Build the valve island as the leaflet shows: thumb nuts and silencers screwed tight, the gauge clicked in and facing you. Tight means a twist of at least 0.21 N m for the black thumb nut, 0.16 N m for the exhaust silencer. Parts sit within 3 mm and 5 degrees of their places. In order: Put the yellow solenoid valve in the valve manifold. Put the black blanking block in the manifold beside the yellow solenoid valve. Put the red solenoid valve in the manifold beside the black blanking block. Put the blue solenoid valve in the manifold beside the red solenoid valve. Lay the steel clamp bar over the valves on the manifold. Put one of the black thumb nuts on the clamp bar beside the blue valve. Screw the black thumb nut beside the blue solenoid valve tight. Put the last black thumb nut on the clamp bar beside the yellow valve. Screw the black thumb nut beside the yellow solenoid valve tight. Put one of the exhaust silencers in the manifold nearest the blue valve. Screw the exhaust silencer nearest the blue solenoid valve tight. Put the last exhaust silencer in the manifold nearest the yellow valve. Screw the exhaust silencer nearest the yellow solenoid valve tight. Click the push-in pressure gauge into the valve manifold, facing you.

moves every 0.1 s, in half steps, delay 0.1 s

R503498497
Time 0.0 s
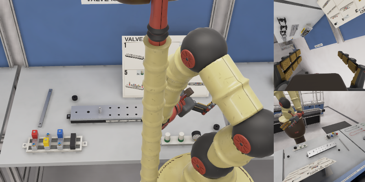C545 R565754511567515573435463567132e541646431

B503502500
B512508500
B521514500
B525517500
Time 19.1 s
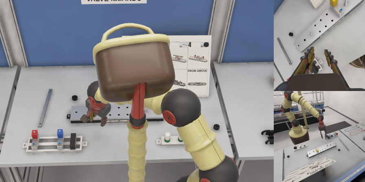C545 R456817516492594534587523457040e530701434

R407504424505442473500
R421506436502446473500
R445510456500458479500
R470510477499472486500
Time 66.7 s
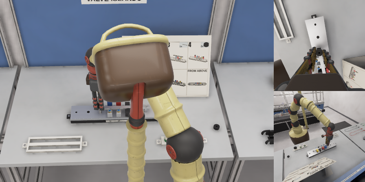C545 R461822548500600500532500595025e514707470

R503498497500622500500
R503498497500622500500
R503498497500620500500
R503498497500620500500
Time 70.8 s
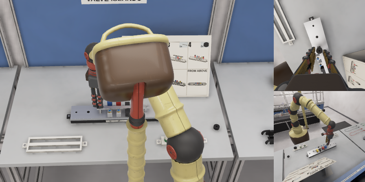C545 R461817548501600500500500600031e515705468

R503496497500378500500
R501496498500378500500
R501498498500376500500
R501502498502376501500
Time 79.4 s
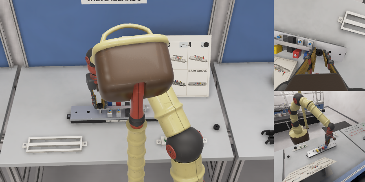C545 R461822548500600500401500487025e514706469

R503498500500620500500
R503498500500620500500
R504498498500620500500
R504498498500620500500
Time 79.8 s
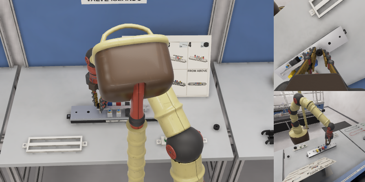C545 R461822548500600501425500566025e514706469

R504498498500622500500
R504498498499622502500
R504498498499620502500
R504498498500620500500
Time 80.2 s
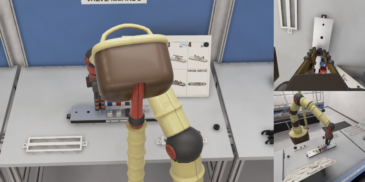C545 R461822548500600500502500600025e514706469

R504498498498620499500
R504498498497622500500
R504498498499622502500
R504498498500620500500
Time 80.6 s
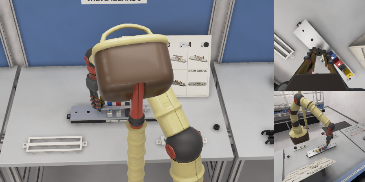C545 R461822548501600500577500564025e514707470

R504498498500620500500
R504498498500620500500
R503498497500622500500
R503498497500622500500
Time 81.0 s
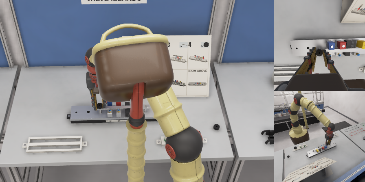C545 R461822548500600500599500484025e514707470

R503498497500620500500
R503498497500620500500
R503498497500620500500
R503498497500622500500
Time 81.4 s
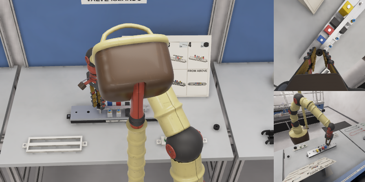C545 R461822548500600500552500414025e514706470

R503498497500614500514
R503498497500572500506
R503498497500528500500
hold
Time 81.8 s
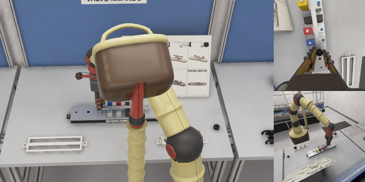C545 R461822548500600500490500400026e514706470

hold
hold
hold
hold
R503486500500484500500
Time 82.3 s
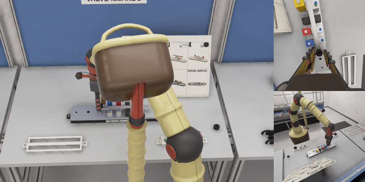C545 R461823548500600500490500401031e514706470

R503476500500464500500
R501470498502428501500
R503474497500396500500
R503482497500380500500
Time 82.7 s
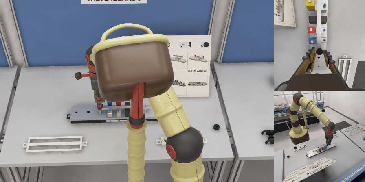C545 R461819548500600500526500403031e515705468

R501490498500376500500
R503494500500376500500
R503494500500376500500
R503496497500376500500
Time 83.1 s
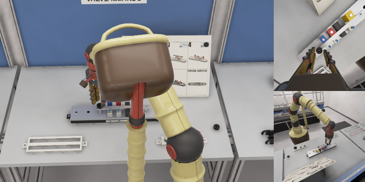C545 R461817548500600500591500458031e515705468

R503496497500376500500
R503496497500376500500
R501496498500376500500
R501498498500376500500
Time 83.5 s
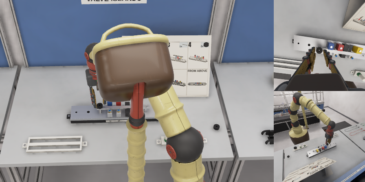C545 R461817548500600500590500544031e515705468

R503496500500376500500
R503496500502376501500
R501496498502376501500
R503496497500376500500
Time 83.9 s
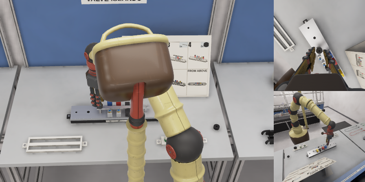C545 R461817548500600500523500597031e515705468

R503496497500376500500
R501496498500376500500
R501498498502376501500
R501498498502376501500
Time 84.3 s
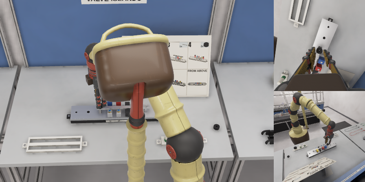C545 R461817548501600500439500579031e515705468

R504502498500376500500
R504508498500376500500
R503516497500382500500
R501520498502410501500
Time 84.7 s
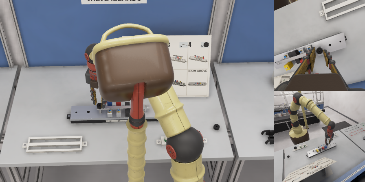C545 R461819548500600500400500503031e515705469

R503518497502442501487
R503510497500470500500
R503500497500488500500
hold
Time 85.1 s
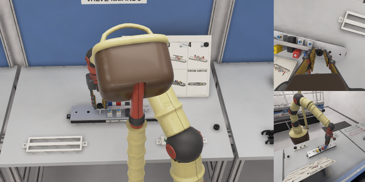C545 R461823548500600500406500466028e514706470

hold
hold
R504496498500548500500
R504496498500596500500
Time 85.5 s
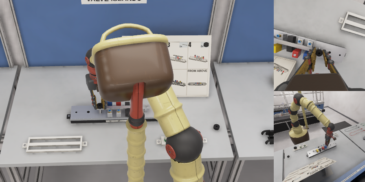C545 R460823548500600500405500468025e514706469

R504496498500620500500
R504496498500622500504
R504496498500622500500
R504496498500622500500
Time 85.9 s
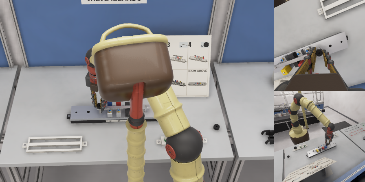C545 R460823548500600501412500548025e514706469

R504496498500622500500
R504496498500622500500
R505496497500622500500
R505496497500624500500
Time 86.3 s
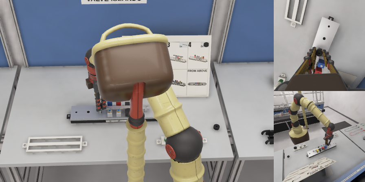C545 R460823548500600501478499598025e514706470

R505496497499624502500
R504496495499622502500
R503496497497622500500
R503496497497622500500
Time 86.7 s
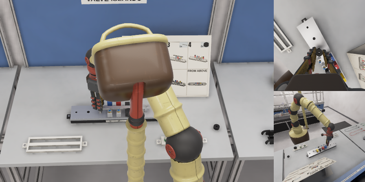C545 R461823548500600501560499580025e514706470

R503496497499622502500
R503496497500622500500
R503496497500622500500
R503496497499620502500
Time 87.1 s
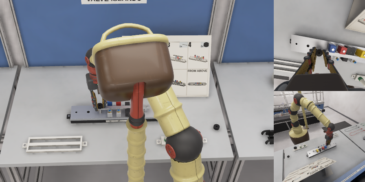C545 R461823548500600500600500505025e514706470

R501496498499620502500
R501496498500622500500
R501496498500622500500
R501496498500620500500
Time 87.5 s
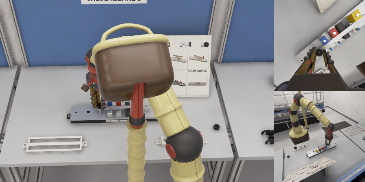C545 R461823548500600500569500427025e514706470

R501496498500620500500
R501496498500612500514
R501496498500574500507
hold
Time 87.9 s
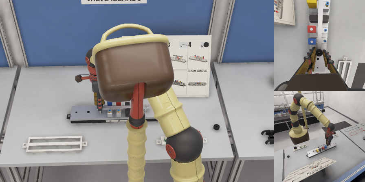C545 R461823548500600500495500400025e514706470

hold
hold
hold
hold
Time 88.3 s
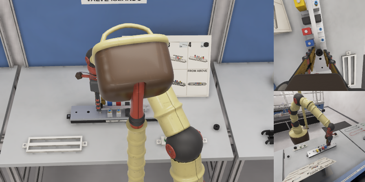C545 R461823548500600500490500400032e514706470

hold
R503486500500486500500
R503478500500464500500
R501472498502428501500
R503474497500396500500
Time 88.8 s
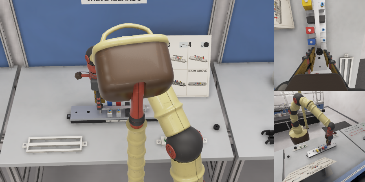C545 R461820548500600500516500401032e515705469

R503480497500380500500
R503488497500376500500
R501494498500376500500
R503494500500376500500
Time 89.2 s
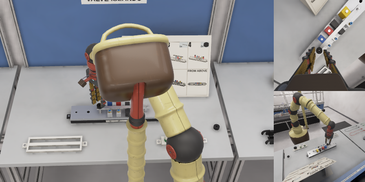C545 R461817548500600500586500449032e515705468

R503496500500376500500
R504498498500376500500
R503498497500376500500
R503496497500376500500
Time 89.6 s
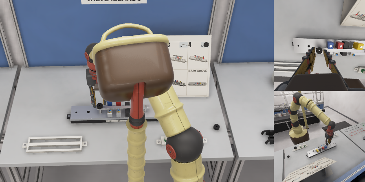C545 R461818548500600499594500534032e515705469

R501496498500376500500
R501496498502376501500
R501496498502376501500
R503496497500376500500
